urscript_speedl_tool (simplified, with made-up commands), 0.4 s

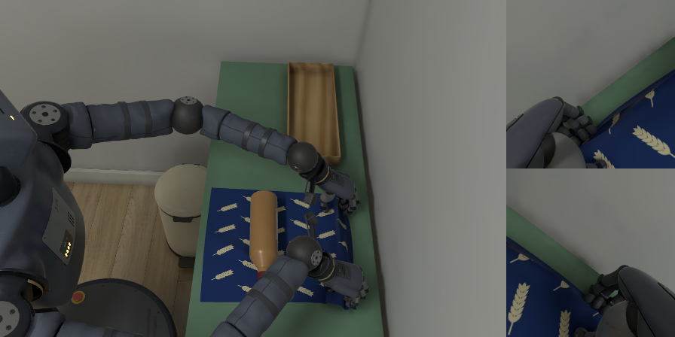R 220 1092 481, 1 100 0, 100 -1 -5, 35, tips 15 22 124, 21 72 126, 4 72 125, -12 67 122, -28 59 109. L 231 1092 703, 1 100 -1, -100 1 5, 35, tips 15 -22 124, 21 -73 126, 4 -71 125, -13 -67 122, -27 -69 109. Base. Camera 1107, 1 79 61, 100 -1 0

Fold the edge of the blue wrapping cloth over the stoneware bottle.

right: speedl(in_tool([-0.001, -0.015, -0.001, 0.00, 0.00, 0.00]), a=5)
right: rq_move(202)
right: set_thumb([0.002, 0.016, 0.000])
right: set_index([0.000, -0.015, 0.000])
right: set_middle([0.000, -0.017, 0.000])
right: set_ring([0.000, -0.016, 0.000])
right: set_little([-0.001, -0.017, 0.000])
left: speedl(in_tool([-0.001, 0.016, 0.000, 0.00, 0.00, 0.00]), a=5)
left: rq_move(198)
left: set_thumb([0.000, -0.013, 0.002])
left: set_index([0.001, 0.016, 0.000])
left: set_middle([0.000, 0.016, 0.000])
left: set_ring([0.000, 0.016, 0.000])
left: set_little([-0.001, 0.017, 0.000])
set_base([0.000, 0.000, 0.000])
